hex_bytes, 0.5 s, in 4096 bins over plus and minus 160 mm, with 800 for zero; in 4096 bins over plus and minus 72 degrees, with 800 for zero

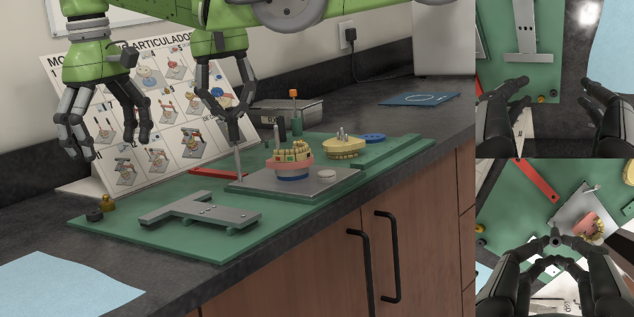R -36 181 1006, 2 100 -4, 100 -2 5, 13, tips 18 -13 146, 18 16 147, -18 5 146, -18 -6 146. L -213 183 896, 0 100 0, -67 0 -75, 80, tips 18 48 147, 18 -48 147, -18 -48 147, -18 48 146. Base. Camera 327, -3 25 97, 99 13 0

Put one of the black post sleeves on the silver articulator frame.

80D8078AB800800800FFF8008008008008008008008008008008008008008008008008008005C6800800800800800800800800800800800800800800800
